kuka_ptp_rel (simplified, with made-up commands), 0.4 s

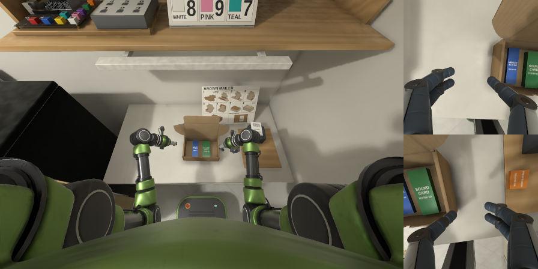R joints 3 -6 111 39 -97 96, 445 -172 127, 10 -3 -100, -6 -100 2, 50, tips 0 -34 146, 12 33 147, -12 33 147. L joints 11 -7 116 43 -98 81, 468 214 161, 31 0 -95, -2 -100 0, 59, tips 0 39 145, 12 -37 146, -12 -37 146. Torso joints 735. Base. Head 0 60. Camera 99 0 924, 50 0 -87, 0 -100 0

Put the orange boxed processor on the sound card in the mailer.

R: PTP_REL {A1 13.40, A2 6.82, A3 -7.50, A4 1.94, A5 -8.72, A6 -9.68}
R: GRIP(50.6)
